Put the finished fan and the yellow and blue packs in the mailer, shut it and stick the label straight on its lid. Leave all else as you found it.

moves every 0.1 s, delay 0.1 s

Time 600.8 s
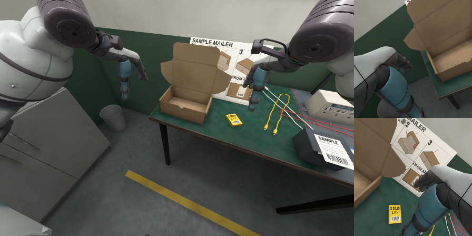C547 R566568345500600500528500596119t521486652i530630654m506630655e649550255 L457566358500600501471501404119t522514652i530370654m506370654e353569303 E517547

hold
R500498500 L500498500
R500493500e496506503 L500493500e502497500
R500487500e493507504 L500487500e502492500
R500482500e493501503 L500482500e502486499
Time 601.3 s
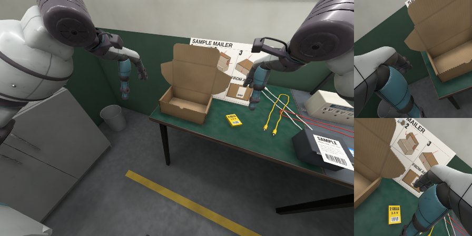C547 R567567346500600500528500596119t521486652i530630654m506630655e648554257 L457565359501600501471501404119t522514652i530370654m506370654e354570304 E517547

R500478499e493496503 L500478499e502482500
R500473499e492492505 L500472500501500500500e504481502
R499474500e493491505 L500474500e504482502
R500477501501500499500e494489503 L500478500e503482501
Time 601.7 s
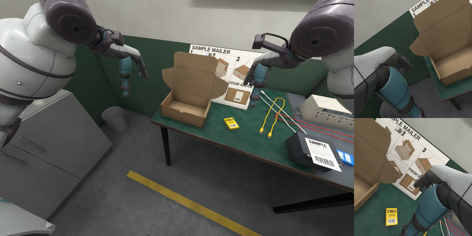C547 R567565348500600500528500596119t521486652i530630654m506630655e645560261 L457563361501600502471502404119t522514652i530370654m506370654e356571307 E517547

R500479501e495488501 L500480500e502482500
R499480500e495487501 L500478500e502481500
R500478499e495486501 L500478500e501480499
R500478499e495486501 L500478500e501480499
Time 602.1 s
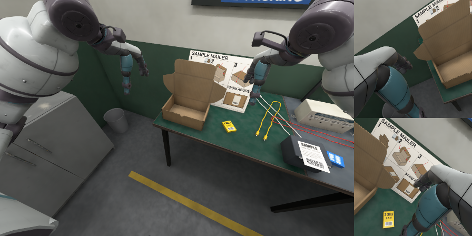C547 R568565349500600501528499596119t521486652i530630654m506630655e644564263 L458563363501600502471502404119t522514652i530370654m506370654e357573309 E517547

R500478500e495485500 L500478500e501480499
R500479501e495484500 L500479500e501480498
R500478500e495483500 L500478500e501479498
R500479500e495484499 L500479500e501479498
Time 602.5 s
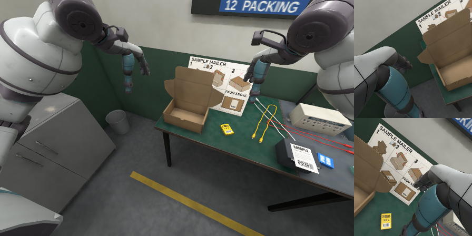C547 R568565352500600501528499596119t521486652i530630654m506630655e643567265 L459563365501600502471502404119t522514652i530370654m506370654e359574311 E517547

R500478500e495484499 L500478500e501479498
R500480500e495485498 L500479500e501480497
R500480500e493486498 L500480500e501480496
R500482500e493488497 L500482500e500479494
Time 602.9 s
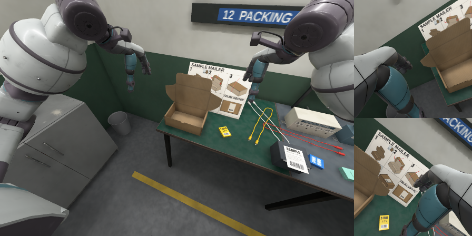C547 R570566356500600501528499596119t521486652i530630654m506630655e641571269 L460565369501600501471502404119t522514652i530370654m506370654e361575314 E517547

R500487500e493489495 L500487500e498480492
R500495500499500500500e493497496 L500494500e499489494
R500501500e494505500 L500500500499500500500
R500504501e496507502
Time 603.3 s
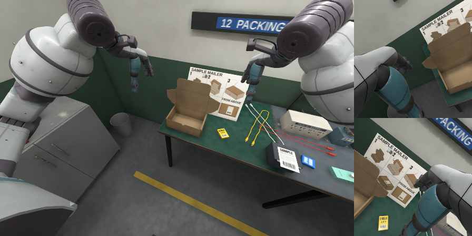C547 R571571359500600500528500596119t521486652i530630654m506630655e639577270 L461570372500600501471501404119t522514652i530370654m506370654e361577315 E517547

hold
hold
L500499499
hold
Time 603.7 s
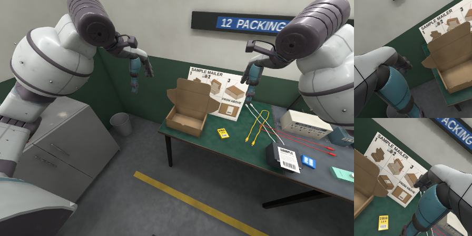C547 R571571359500600500528500596119t521486652i530630654m506630655e639577270 L461569372500600501471501404119t522514652i530370654m506370654e361577314 E517547

Li499500500m500510500
Li496500500m500537493
Li493500499m501564468
Li493500499m502560450
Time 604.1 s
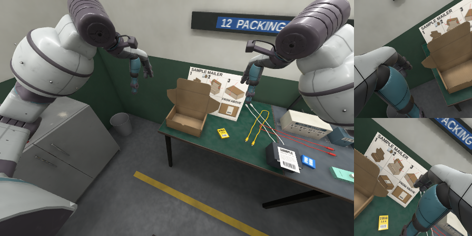C547 R571571359500600500528500596119t521486652i530630654m506630655e639577270 L461569372500600501471501404102t522514652i526371653m505411645e361577314 E517547

Lm503535449
hold
hold
Lm500500497
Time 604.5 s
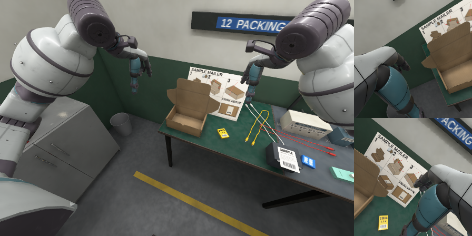C547 R571571359500600500528500596119t521486652i530630654m506630655e639577270 L461569372500600501471501404085t522514652i522371653m508446594e361577314 E517547

hold
Lm500500499
Ri498500500m500490500
Ri496500500m500463493
Ri493500499m501436468
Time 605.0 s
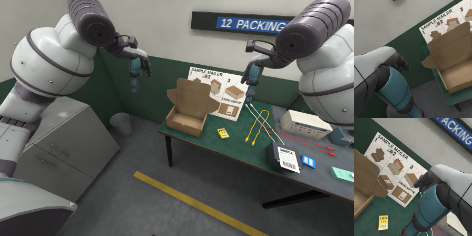C547 R571571359500600500528500596115t521486652i528629654m506615654e639577270 L461569372500600501471501404085t522514652i522371653m508446593e361577314 E517547

Ri494500499m502440450
Rm503465449
hold
hold
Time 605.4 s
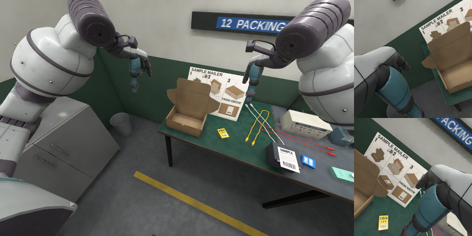C547 R571571359500600500528500596086t521486652i522629653m508555600e639577270 L461569372500600501471501404085t522514652i522371653m508446593e361577314 E517547

Rm500499497
Rm500500499
E497500
E480498
E455496
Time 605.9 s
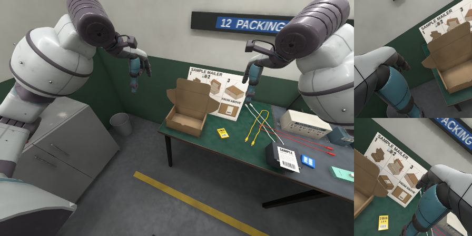C547 R568571360500600500526500597085t521486652i522629653m508554593e638577273 L458569371500600501473501404085t522514652i522371653m508446593e360577311 E515547

E436495
E438495
hold
hold
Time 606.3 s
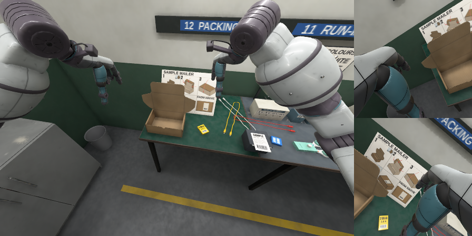C546 R535571373500600500501500600085t521486652i522629653m508554593e624578306 L426570357500600501497501400085t522514652i522371653m508446593e345577275 E501546

hold
hold
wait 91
B499500499
B490502495
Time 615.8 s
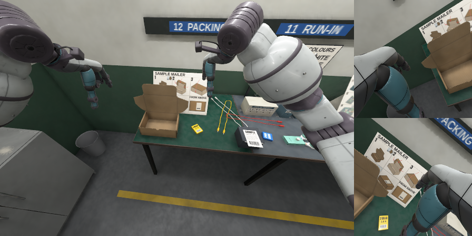C546 R532571374500600500499500600085t521486652i522629653m508554593e623578308 L423570355500600501500501400085t522514652i522371653m508446593e344577272 E500546

B475505488
B460508482
B450509478
B448510476
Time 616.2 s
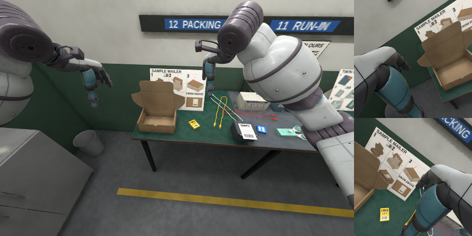C546 R532572374500600499499501600085t521486652i522629653m508554593e622577311 L423570355500600500500500400085t522514652i522371653m508446593e344577272 E500546

B453509478
B465507483
B481504491
hold
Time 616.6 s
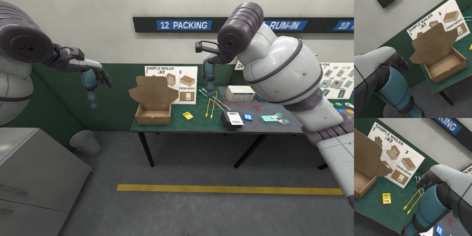C545 R532571374500600501499499600085t521486652i522629653m508554593e623578310 L423569356500600501500501400085t522514652i522371653m508446593e344578273 E500546

hold
hold
hold
hold
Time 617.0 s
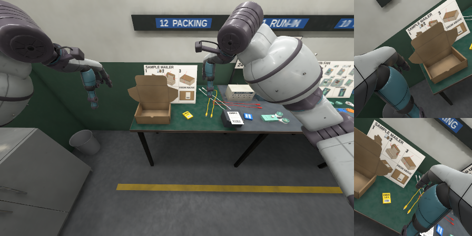C546 R532572374500600500499500600085t521486652i522629653m508554593e623578307 L423570355500600500500500400085t522514652i522371653m508446593e344577271 E500546

hold
hold
hold
hold
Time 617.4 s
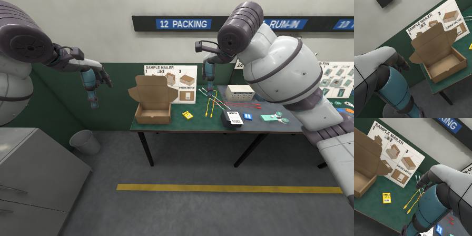C546 R532571374500600500499500600085t521486652i522629653m508554593e623578309 L423569355500600501500501400085t522514652i522371653m508446593e344577272 E500546

hold
hold
hold
hold
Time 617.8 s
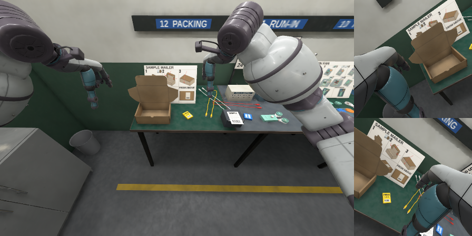C546 R532571374500600500499500600085t521486652i522629653m508554593e623578309 L423569355500600501500501400085t522514652i522371653m508446593e344577272 E500546

hold
hold
hold
hold
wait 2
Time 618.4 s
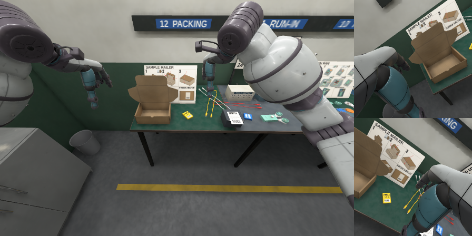C546 R532571374500600500499500600085t521486652i522629653m508554593e623578308 L423570355500600501500501400085t522514652i522371653m508446593e344577272 E500546

hold
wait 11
R509504502t500502501i499491502e513493492 L507505504500502500500t500498501i500509502
R520509504t500505501i499487502e525488483 L515511509500504500500t500495501i500512502
R534514507t500508501i500486501e532493475 L526517515500507500500t500492501i500514501
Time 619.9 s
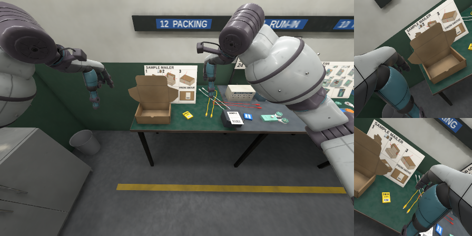C546 R535573375501600500499500600082t521487652i521624654m508554593e625577308 L425571357500600501498501400082t522513652i522376654m508446593e345578273 E500546

R544518509t500511501i500488500e533501468 L533521520500509500500t500489501i500511500
R549521510500499501500t500512501i500495500e532504464 L537525523500510500500t500488501i500510500
R550520511i500495500e531502463 L539525523500511500500i500506500
R549522510t500505498e528501464 L538527523500511500500t500495498i500505500
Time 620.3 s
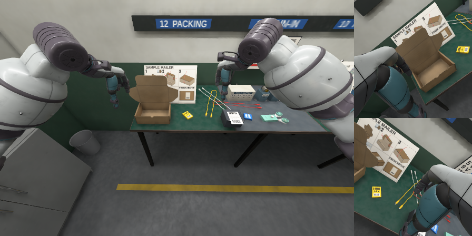C546 R555582379500600500498500600060t522502654i521610654m508554593e641575291 L441582366500600500482500402059t522498654i522392654m508446593e356587284 E500546

R549520510t500502499e523505466 L538526523501511500500t500494499
R550520510t500503499e520505467 L538526523501511500500t500497500
R550522510500499500500t500502500i500499500 L538527523501511500500t500497500i500505500m500500499
R550521511t500503500i500500501 L538526524501511499500i500501500m501500500
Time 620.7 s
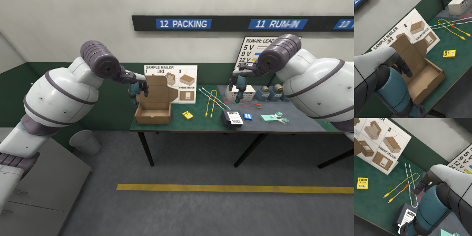C546 R574590383500600500498500600056t522505653i522608654m508554593e648577280 L456592375500600500468500405054t522494653i522394654m508446593e364593291 E500546

R549522510 L539527523500511499500t500499500m500500501
R549521510501500500500 L538527523501511500500t500497500i500498500m500500501
R549520510i500500499 L538527523501511500500
R550521510 L538527523501511499500
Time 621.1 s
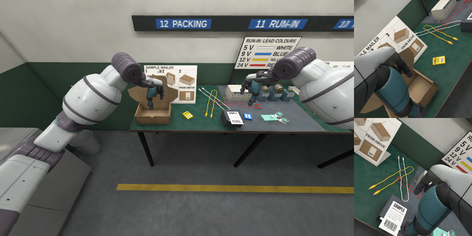C546 R596599388500600499497501600054t522507653i522608655m508554593e655576268 L473604386499600500452499412051t522491653i522395654m509446593e377598299 E500546

R550521510501499500500 L538526524501511499500
R549521510e508494485 L538526524501511499500
R549521510e507494487 L538526523501511499500
R550521510 L538527523500511500500
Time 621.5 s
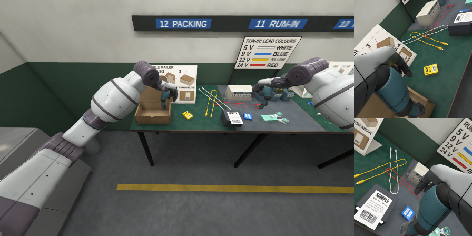C546 R620609393500600500496500600054t522507653i522608654m508554593e660573260 L492616397500600500436500423049t522490653i522395654m509446593e394603308 E500546

R549521510 L537526524500510500500
R549521510 L538526524501510499500
R549521510500499500500 L538526523501511499500
R550521510 L536525522501511499500
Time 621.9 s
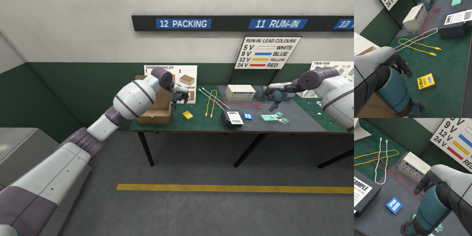C546 R639618397499600500496500600054t522507653i522608654m508554593e660574259 L506627406499600499426499433049t522490653i522395654m509446593e406604314 E500546

R550521511 L533522521501509499500
R549521510501500499500 L525518517501507500500
R548520510 L516512511501505500500
R546519509 L507506506
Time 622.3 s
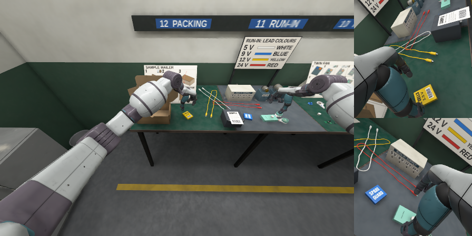C546 R663628402499600499494500600054t522507653i522608654m508554593e657578263 L520636414499600499417499444049t522490653i522395654m509446593e423603320 E500546

R542518509e491503518
R533514507
R523509505
R511505503
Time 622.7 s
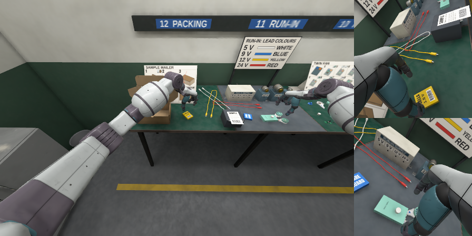C546 R677634405499600500494500600054t522507653i522608654m508554593e654579269 L520636415499600500417500444049t522490653i522395654m509446593e424603320 E500546

hold
R500499500500500499500
hold
R499501500 L500501500
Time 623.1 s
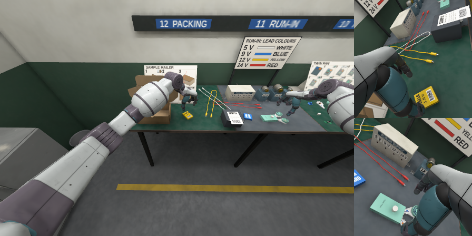C546 R679635406500600500494500600054t522507653i522608654m508554593e653579271 L520636415500600500417500444049t522490653i522395654m509446593e424603320 E500546

R497510501 L499509501
R495520502 L498518502e499504498
R494531503 L497529503e500507496
R493537503 L496534504
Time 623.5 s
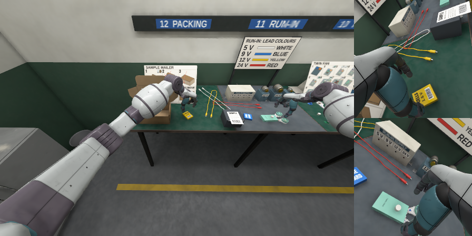C546 R677643406500600500494500600054t522507653i522608654m508554593e651582272 L520643416499600500417500444049t522490653i522395654m509446593e424605319 E500546

R495537501 L498533502
R498531500 L499526501
R500521500 L500519499
R500515499 L500514499
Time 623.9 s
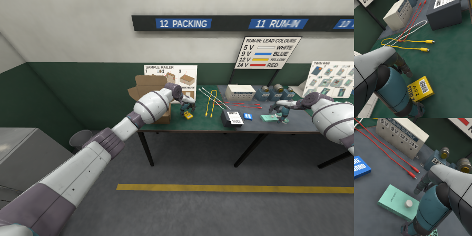C546 R676656406499600500494500600054t522507653i522608654m508554593e648588273 L519656416500600500417499444049t522490653i522395654m509446593e425609316 E500546

R500508500 L500507500
hold
hold
hold
Rt500505500i500494500 Lt500496500i500504500
